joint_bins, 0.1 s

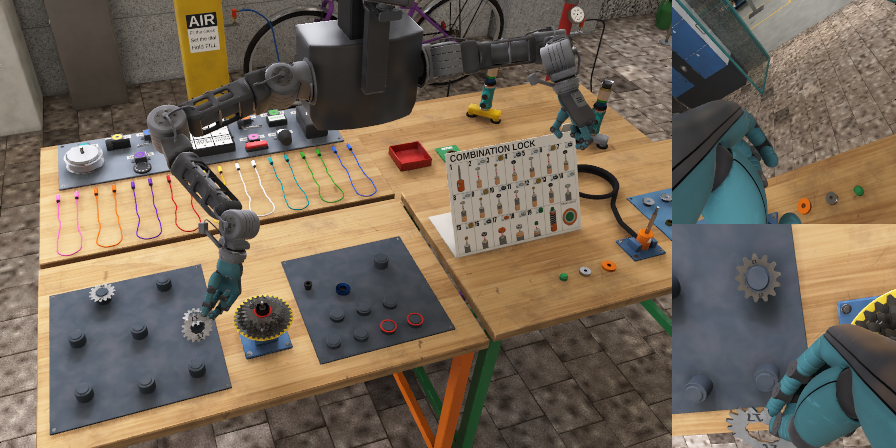R joints 58 80 -72 103 48 -67 -102, 540 -572 152, 67 -66 -33, -23 24 -94, 0, tips 15 41 124, 23 53 125, 6 54 124, -10 43 56. L joints 122 87 -98 124 75 -85 50, 462 402 380, 1 1 -100, -97 -26 -1, 29, tips 16 -17 107, 16 -77 108, 6 -43 74, -10 -40 66. Torso joints 382. Base. Camera 1591 -625 1303, -71 25 -65, 32 95 2

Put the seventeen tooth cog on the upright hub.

133 124 125 138 126 116 139 0 128 128 128 128 128 128 128 128 128 128 128 128 128 128 128 128 128 128 128 77 128 128 128 128 128 128 128 128 128 128 128 128 128 128 128 128
